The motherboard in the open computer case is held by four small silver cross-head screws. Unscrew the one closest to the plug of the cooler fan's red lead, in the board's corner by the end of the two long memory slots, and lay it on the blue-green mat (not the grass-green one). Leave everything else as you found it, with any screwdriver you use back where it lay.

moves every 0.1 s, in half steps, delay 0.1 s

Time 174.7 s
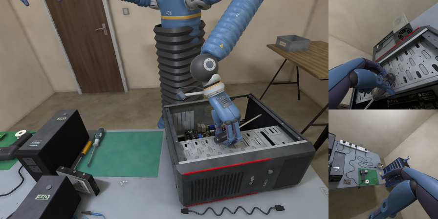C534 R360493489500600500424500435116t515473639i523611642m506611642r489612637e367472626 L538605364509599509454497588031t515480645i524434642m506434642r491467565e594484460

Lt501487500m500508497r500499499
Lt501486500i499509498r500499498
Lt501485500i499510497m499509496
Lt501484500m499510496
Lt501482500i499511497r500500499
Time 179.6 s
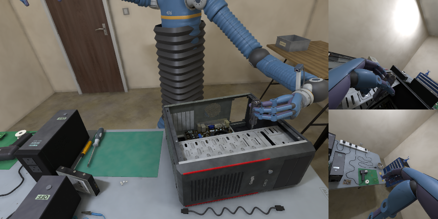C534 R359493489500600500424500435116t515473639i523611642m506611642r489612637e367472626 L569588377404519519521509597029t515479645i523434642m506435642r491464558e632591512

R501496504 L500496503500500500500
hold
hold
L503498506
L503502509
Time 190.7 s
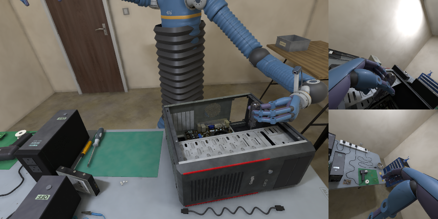C534 R360493489500600500424500435116t515473639i523611642m506611642r489612637e367472626 L569590377403519516518507598028t515478645i524435642m506435642r491464558e633592514

L503488503
L504490502
L503494500
L501498501
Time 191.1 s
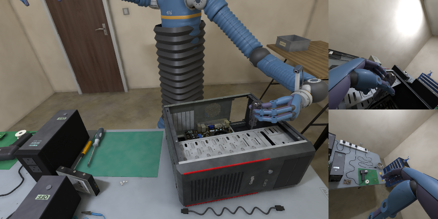C534 R360493489500600500424500435116t515473639i523611642m506611642r489612637e367472626 L570590377403519516518507598028t515478645i524435642m506435642r491464558e633591514

L500500503t501479499
L500502503
hold
hold
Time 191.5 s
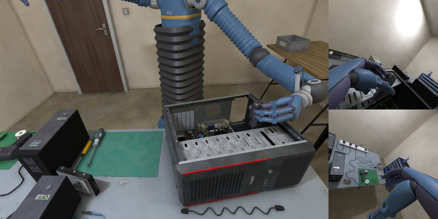C534 R360493490500600500424500435116t515473639i523611642m506611642r489612637e367472626 L570590377403519516518507598028t515479645i524434642m507435642r491464558e633591514

hold
L500502506500488500500
L500502508499472499500
L501504513501452499500
L500504514501440499500
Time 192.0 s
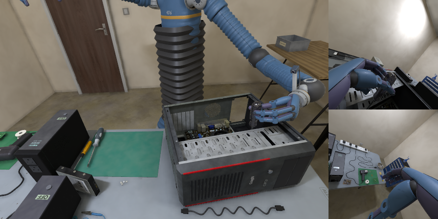C534 R360493489500600500424500435116t515473639i523611642m506611642r489612637e367472626 L569590377402519503504507600028t516478645i524434642m507435642r491464558e636595523

L500502514500448500500e526520569
L498504510499464501500t499480499m499511495e517510542
L498504504500472500500e526488522
R500498500 L498504504501474499500
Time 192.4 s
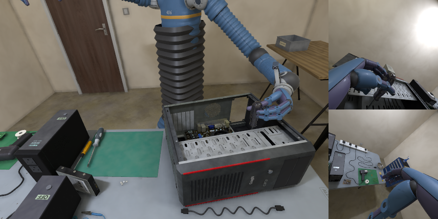C534 R359493490500600500424500435116t515473639i523611642m506611642r489612637e368472625 L569590377406519470471508595028t516478645i524434642m507435642r491464558e643596533

L498502510500476500500
L497502511499476501500e450562528
L495502510499472501500e381618537
L493502507500466500500e342630536
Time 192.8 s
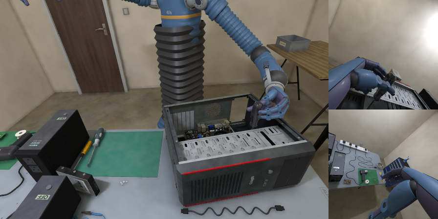C534 R360493490500600500424500435116t515473639i523611642m506611642r489612637e368472625 L570590377413519454455508589028t516478645i524434642m506435642r491464558e635606539

L494502505501462501500e329614529
L496502504501462501500e328592522
R503496503 L496502507500456500500e310580517
L494502508500448500500e286568515
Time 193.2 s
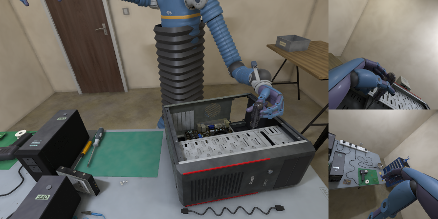C534 R359493489500600500424500435116t515473639i523611642m506611642r489612637e368472625 L570590376428519433433508574028t516478645i524434642m506435642r491464558e600626545

L493502507501444501500e273548507
L490502504501444501500e274522499
L490504504501444501500e278500492
L490502504500444500500e290480486
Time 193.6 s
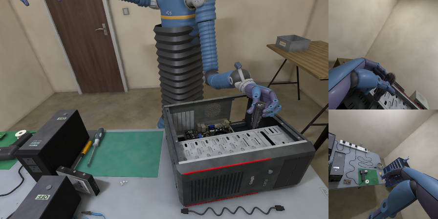C534 R359493489500600500424500435116t515473639i523611642m506611642r489612637e368472625 L570590376459519411410508542028t516478645i524434642m506435642r491464558e556632545

L491504503500446500500e310466481
L491504503501446501500e338456477
L491504503503452500500e386460475
L491502503501458499500t499481499e423468476
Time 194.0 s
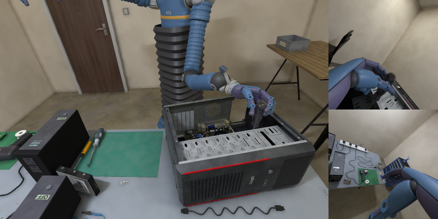C534 R359493489500600500424500435116t515473639i523611642m506611642r489612637e368472625 L570590376496519402400507506028t516478645i524434642m506435642r491464558e525625541

L496502501500472500500e450476481
hold
L503502503501496501500
Li498512496
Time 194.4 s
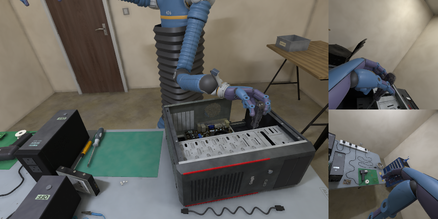C534 R359493489500600500424500435116t515473639i523611642m506611642r489612637e368472625 L570590376511519402401508490029t516479645i524434642m506435642r491464558e518622539

Lt498482500
L501498501m500510496
R500498503 L501490501
L501486501500506500500t499480499m500511495
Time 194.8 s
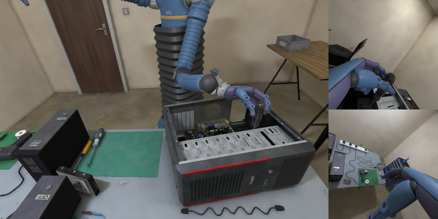C534 R360493489500600500424500435116t515473639i523611642m506611642r489612637e368472625 L570590376511519403401508490028t515478646i524434642m507435642r491464558e518622538

L504486504499518501500t500476498i498514495m499513494
L508486506499534501500t503474498i498514495m499514494
L511490506500546500500e629546524
L513492505499552499500t504476499e689550526
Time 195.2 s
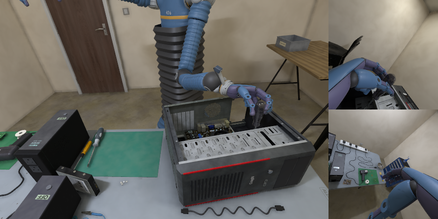C534 R360493489500600500424500435116t515473639i523611642m506611642r489612637e368472625 L570589376495519402400507507028t513478645i524435642m506435642r491464558e532627542

R501496504 L511494503499556499500t504477499i498513495m500513494e716536522
L508496503500556500500e710514514
L507494502500556500500t503478499e701494506
L507494502500558500500e705474499
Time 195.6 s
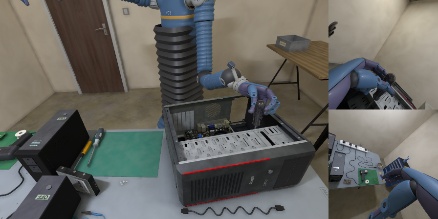C534 R360493489500600500424500435116t515473639i523611642m506611642r489612637e368472625 L570589376458519411411507544028t514478645i523435642m507435642r491464558e575632545

R497498506 L507494502500560500500t503477499e717450491
L507494502500554500500e707430484
L508492500500546500500e685416477
L507494499500542500500e672400470
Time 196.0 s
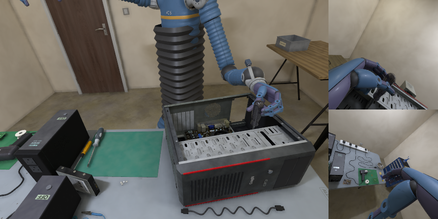C534 R360493490500600500424500435116t515473639i523611642m506611642r489612637e368472625 L569588377427519434434508575028t515478646i523434642m507435642r491464558e616619543

L506494500500540500500t502476498i498514495m499514494e671378463
L506494500500532500500e643380462
L506494500500522500500
R498496504 L501496501500516500500t503476499m499513495e579408467
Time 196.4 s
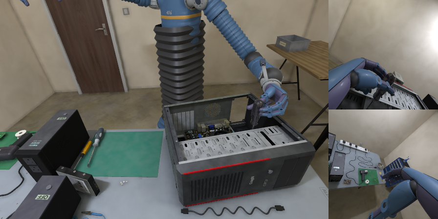C534 R360493489500600500424500435116t515473639i523611642m506611642r489612637e368472626 L570588377413519455455507589028t515478645i523434642m507435642r491464558e645596537

L498494504500516500500t503478499i499513496e565412467
L500494503500514500500t503479499m500512495e561406462
R501496504 L506494497501510499500m500512495e536436469
L506496497503510497500t502480499e485510487
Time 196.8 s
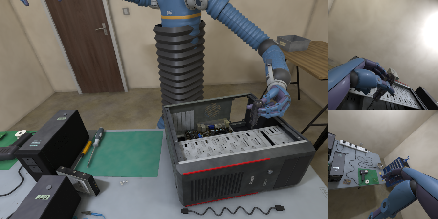C534 R359493489500600500424500435116t515473639i523611642m506611642r489612637e368472625 L570588377409519464465508593029t515479645i524434642m506435642r491464558e657579531

L501494501500514500500t501481500i498512496m499511495e448564500
L497494503499514501500
L499494501499514501500t501482500
L500494500500520500500t502480499e458530479
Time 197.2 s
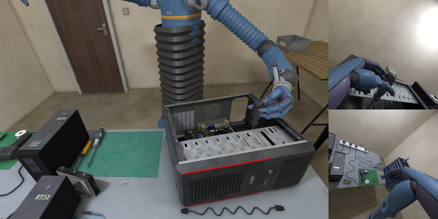C534 R359493489500600500424500435116t515473639i523611642m506611642r489612637e368472625 L570589377406520473474507596028t515478645i523434642m506435642r491464558e649589531

L503496497500538500500t502477499i498514496m500513495
L503494494500554500500t502476499
L502492496499552501500
L500492497500540500500t502478499i499514495
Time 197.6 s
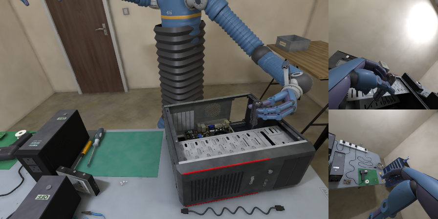C534 R359493490500600500424500435116t515473639i523611642m506611642r489612637e368472625 L570589377402519502504507600028t515478646i523434642m506435642r491464558e638591519

L501494501500522500500e486478456
hold
hold
L500492503t502479499i498513496m500512495
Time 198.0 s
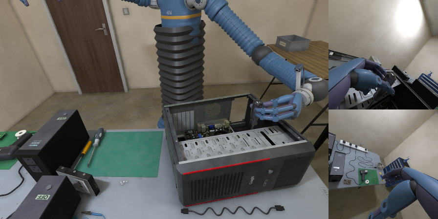C534 R360493489500600500424500435116t515473639i523611642m506611642r489612637e367472626 L570588378403519516517507598028t515478646i524435642m506435642r491464558e637589514

hold
hold
L501498501
L501498501t502480499m499512495
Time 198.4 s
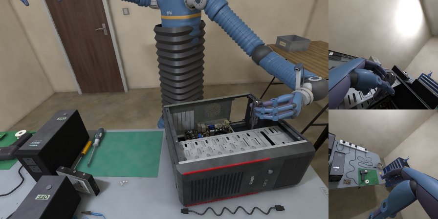C534 R359493490500600500424500435116t515473639i523611642m506611642r489612637e367472626 L570588377403519516517507598028t515478645i524434642m507435642r491464558e636589514

hold
Li498512496
hold
hold
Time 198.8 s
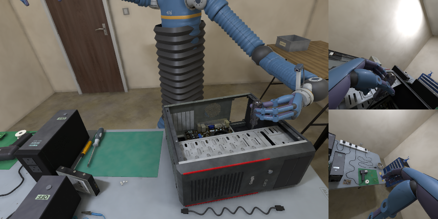C534 R360493489500600500424500435116t515473639i523611642m506611642r489612637e367472626 L570589377403519515517507598028t515478645i523434642m506435642r491464558e636589514

L501498501
L500504500
L500504500
L501502501
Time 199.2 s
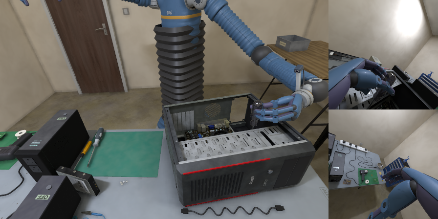C534 R359493489500600500424500435116t515473639i523611642m506611642r489612637e367472626 L570590377403519516517507598028t515478645i523434642m506435642r491464558e636589514

L501500504
L501500504
L500500503
hold
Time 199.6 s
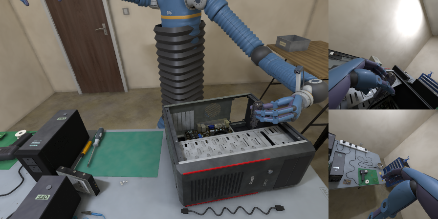C534 R359493490500600500424500435116t515473639i523611642m506611642r489612637e367472626 L570590377403519515517507598028t516478645i523434642m506435642r491464558e635589514

L500500503
hold
Lt500480499
L500502506499490499500
L500504508499476499500
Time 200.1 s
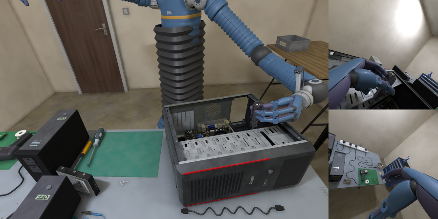C534 R359493489500600500424500435116t515473639i523611642m506611642r489612637e368472625 L570590377403519515516508598028t516478645i523434642m506435642r491464558e636590515

L500504511501458499500
L500504514501446499500t499481499m499511495e543516578
L500502514500454500500e542502559
L500504511500470500500e529494533
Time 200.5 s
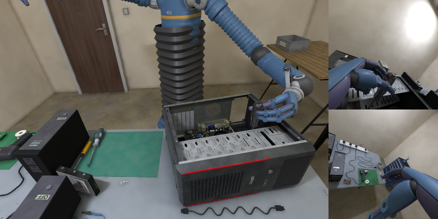C534 R359493490500600500424500435116t515473639i523611642m506611642r489612637e368472626 L570590377403520485486508599028t516478645i524434642m506435642r491464558e644593528

L500504506500478500500t499482500e519494518
L498504504500480500500t499483500i499512496e521488513
L497504506500482500500e525480509
L495504510501482499500t499481499i498513496e505504514
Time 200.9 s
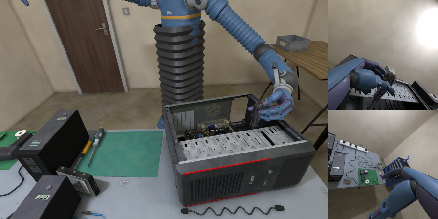C534 R360493489500600501424500435116t515473639i523611642m506611642r489612637e368472625 L570590376407519469470508595028t516478646i524434642m506435642r491464558e650589532

L498500510500480500500t499478499m500512495e470544523
L497500508500478500500t499477498i498514495e433582530
L496500507500476500500e406598531
L496500507500476500500e392598528
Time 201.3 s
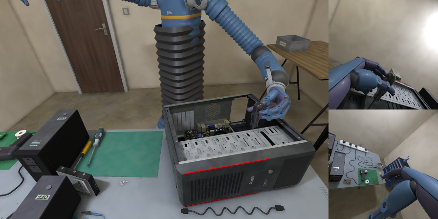C534 R360493490500600500424500435116t515473639i523611642m506611642r489612637e368472625 L570591377413520456457509590028t516478645i524434642m506435642r491464558e638603538

L497500506500476500500e387588523
L497500506500476500500t499481499i498512496m500511495e389576519
L497500506500472500500t499483500i498511497m500510496e375572516
L496500507500470500500t499484500
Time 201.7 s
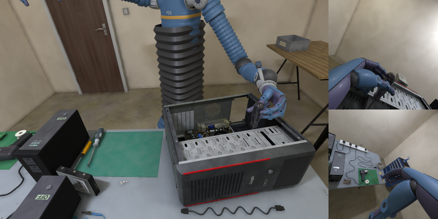C534 R359493489500600500424500435116t515473639i523611642m506611642r489612637e368472625 L570591376422520441442509581029t515478645i524434642m507435642r491464558e615620543

L496500504500478500500t498485500
L497500503i499511496
Lt499484500
hold
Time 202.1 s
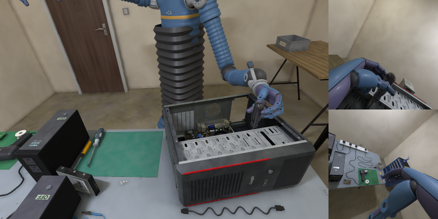C534 R359493489500600500424500435116t515473639i523611642m506611642r489612637e368472625 L570591376429520432432509573029t515479645i524434642m507435642r491464558e601626544

L501500504t499482499i498512496
L500494503t499480499m499511495
L498488504t499479499i498513496m499512495
L500484503t499480499
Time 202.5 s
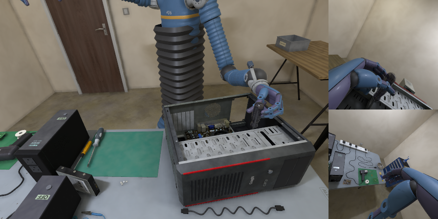C534 R360493489500600500424500435116t515473639i523611642m506611642r489612637e368472625 L570590376429520432432508573029t515478645i523434642m506435642r491464558e600626544

L506482503m500511495
Lt501481500i499512496
Lt503481500i499511496
hold
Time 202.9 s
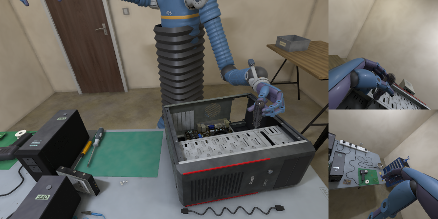C534 R360493489500600500424500435116t515473639i523611642m506611642r489612637e368472625 L571589376430520432432508573028t513478645i524435642m507435642r491464558e601625544

L500494503
Lt502479499i498512496m499512495
Lt502478499
hold
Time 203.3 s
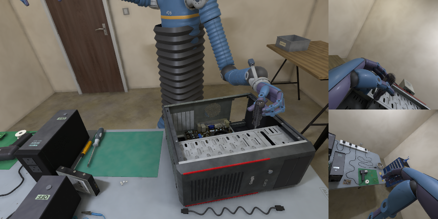C534 R359493489500600500424500435116t515473639i523611642m506611642r489612637e368472625 L571588376430520432432508573029t514479645i524435642m506435642r491464558e601625544

L501494504t503478499
hold
L500494503
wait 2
L498500504
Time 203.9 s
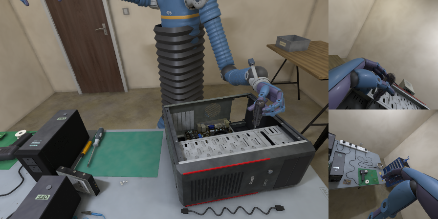C534 R359493489500600500424500435116t515473639i523611642m506611642r489612637e368472625 L571588376430520432432508573028t514479645i524435642m506435642r491464558e601625544

L497502506t503479499
L494502505
hold
L498498504
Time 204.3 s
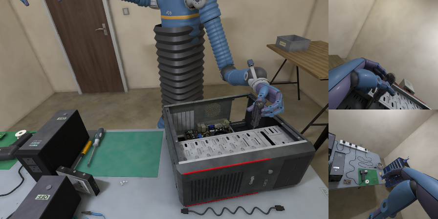C534 R359493489500600500424500435116t515473639i523611642m506611642r489612637e368472625 L570589377430520432432508573029t515479645i524434642m506435642r491464558e600626544

L500500503t502480500
L500502503
L500500503i498512496m500511495
Lt501479499i498513496m500512495
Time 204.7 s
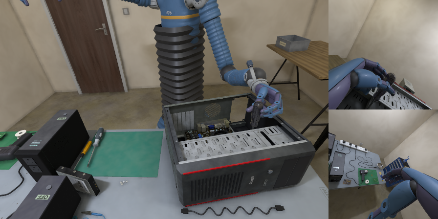C534 R359493490500600500424500435116t515473639i523611642m506611642r489612637e368472625 L570590377430520432432509573028t515478646i524434642m506435642r491464558e600626545

L500500503t501476498i498514495m500513494
Lt501475498m499514494
hold
L500500503500498500500t501477499m499513494
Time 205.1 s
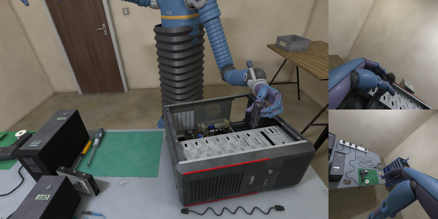C534 R359493490500600500424500435116t515473639i523611642m506611642r489612637e368472625 L570590377430520432432509573028t515478645i524434642m506435642r491464558e600626545

L498500504500490500500t501478499m500513495
L496502504501478501500t501479499i498513496m500512495
L493502504501462501500e329534502
L490502504503450500500e299524499
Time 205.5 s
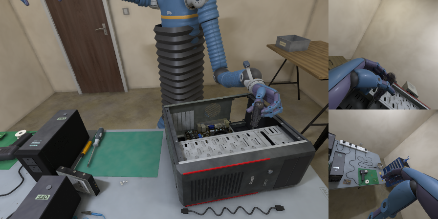C534 R360493490500600500424500435116t515473639i523611642m506611642r489612637e368472625 L570590377441520422422508562028t516478645i524434642m507435642r491464558e579631545

L491500505503444500500e289506495
L491500505501444501500e292488489
L491502503501444501500t500480499e301470484
L491502503501446501500e318456479
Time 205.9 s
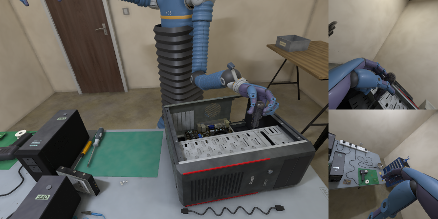C534 R359493489500600500424500435116t515473639i523611642m506611642r489612637e368472625 L570590376475520405404508527028t516478645i524434642m507435642r491464558e539630544

L490502501501448501500e330442473
L490502501501452501500e368446473
L490502501501460499500t500481499e429464477
L496500501500472500500e476484484
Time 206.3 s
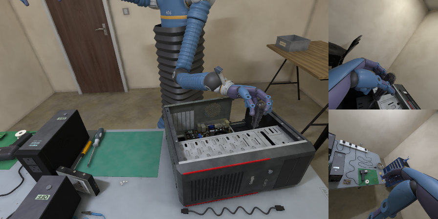C534 R359493490500600500424500435116t515473639i523611642m506611642r489612637e368472625 L570590376507521402400508494028t516478645i524434642m507435642r491464558e515621539

L500500503500484500500i498512496
Lm499511495
hold
L500502503
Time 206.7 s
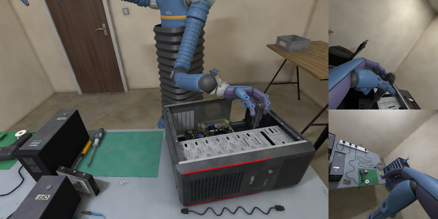C534 R359493490500600500424500435116t515473639i523611642m506611642r489612637e368472625 L570590376514521403401509488029t516478645i524434642m507435642r491464558e514620538

L499498501t499482500
L500492503
L501488501500506503500
L503486503501518501500t501480499m499512495
L507486504500530500500t502476498i499514495m499513494
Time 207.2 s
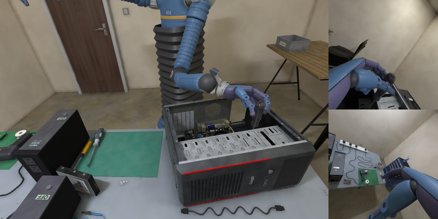C534 R359493489500600501424500435116t515473639i523611642m506611642r489612637e368472625 L570590376510521403401508491028t514479645i523435642m507435642r491464558e515621538

L511488506500542500500t503474498m499514494e608546522
L513490505499550501500t503475498e669556525
L511492503497554500500t503477499i498513495m500513494e709550523
R503496503 L510496502499556499500t502479500i498513496m500512495e710530516
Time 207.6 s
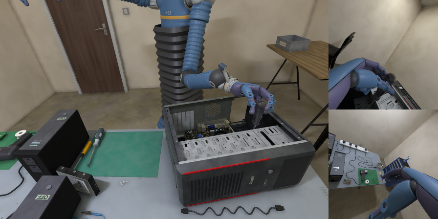C534 R360493490500600500424500435116t515473639i523611642m506611642r489612637e368472625 L570588376481521404403507521028t514478645i524435642m506435642r491464558e546631543

R500498503 L508496503501558499500t502481500i498511496m500511496e702508511
L507494502500558500500t502483500e699488502
L506492500500558500500t502480499i498512496m500512495e705468496
L508494500500554500500t502477499i498513496e706450488
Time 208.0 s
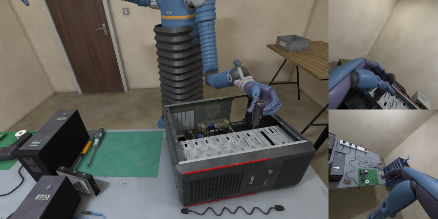C534 R360493489500600500424500435116t515473639i523611642m506611642r489612637e368472625 L570589376444521420419508558029t515479645i523434642m506435642r491464558e587629544

L510492499500548500500e689434482
L507494499500544500500e671422477
L507494499500542500500t502478499e662406471
L507496499500540500500m499513495e651394465
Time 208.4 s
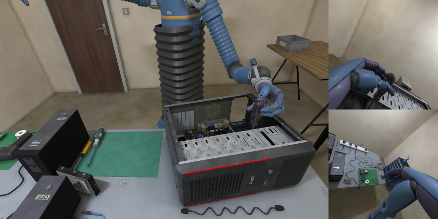C534 R360493489500600500424500435116t515473639i523611642m506611642r489612637e368472625 L570588377421521443443508582028t515478645i523434642m507435642r491464558e623614541

L506494497500534500500e626396461
L504494499500530500500e592410460
L504494499501528499500e545442463
L503494497500528500500
